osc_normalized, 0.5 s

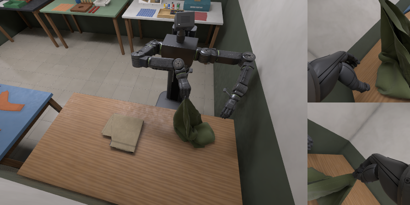R 528 155 348, 36 21 -91, 78 46 42, 0, tips 12 37 104, 20 37 104, 4 44 107, -11 38 102, -23 40 92. L 490 415 202, 45 -15 -88, -84 27 -47, 61, tips 13 -2 105, 18 -76 105, 4 -76 105, -11 -76 102, -23 -76 91. Base. Camera 1081 147 1045, -53 -21 -82, -31 95 -4

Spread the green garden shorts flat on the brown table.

[0.136, 0.000, 0.376, 0.163, -0.257, 0.045, 1.00, 0.000, 0.000, 0.000, 0.000, 0.000, 0.000, 0.000, 0.000, 0.000, 0.000, 0.000, 0.000, 0.000, 0.000, 0.000, 0.000, 0.000, 0.000, 0.000, 0.000, 0.000, -0.49, 0.000, 0.000, 0.000, 0.000, 0.000, 0.000, 0.000, 0.000, 0.000, 0.000, 0.000, 0.000, 0.000, 0.000, 0.000, 0.000, 0.000, 0.000]
